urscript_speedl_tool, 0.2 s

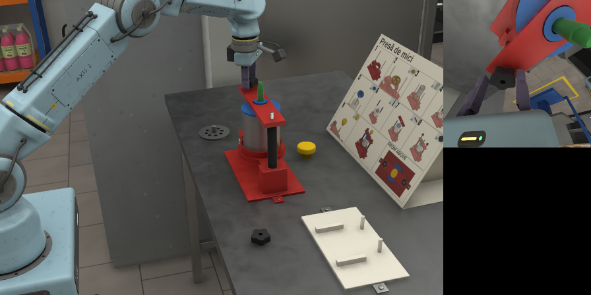R 33 530 1316, 0 100 -1, -33 -1 -94, 50. Base. Camera 736, -3 47 88, 100 5 0

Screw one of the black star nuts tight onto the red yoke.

speedl(in_tool([0.008, -0.013, 0.000, 0.01, -0.03, -0.51]), a=5)
rq_move(98)
set_base([0.000, 0.000, 0.00])
